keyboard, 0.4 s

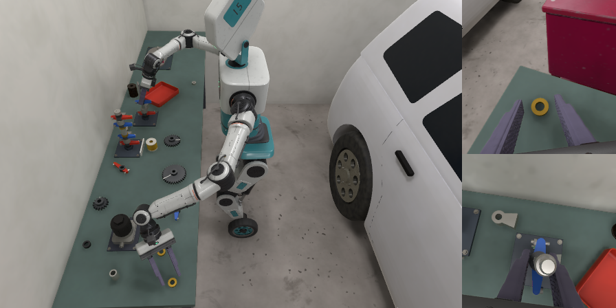R -456 992 1287, -37 93 -2, -4 1 100, 31. L -180 1087 373, 34 77 -54, -84 0 -54, 53. Base. Camera 1129, 3 74 67, 100 -4 0

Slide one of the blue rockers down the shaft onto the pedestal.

R> f31 x10 L> d5 f21 s8
